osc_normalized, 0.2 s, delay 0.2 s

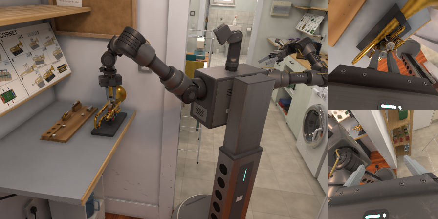R 196 -428 302, 32 81 -49, 87 -46 -18, 110. L 323 560 166, 0 0 -100, -6 -100 0, 23. Base. Camera -888 944 699, 78 -46 -43, -49 -87 5

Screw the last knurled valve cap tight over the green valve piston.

[0.000, 0.000, 0.000, 0.000, 0.000, 0.000, -1.00, -0.001, 0.000, -0.020, 0.000, 0.000, 0.000, 0.99, 0.000, 0.000, 0.000]
